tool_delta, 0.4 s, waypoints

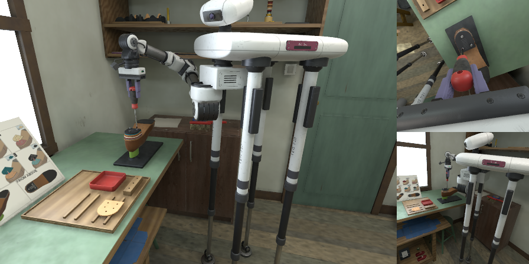R -289 195 1006, 1 100 2, -93 1 37, 31. Base. Camera 521, 1 35 94, 100 -2 0

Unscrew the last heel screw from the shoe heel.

R503504502498500384490 B500500500
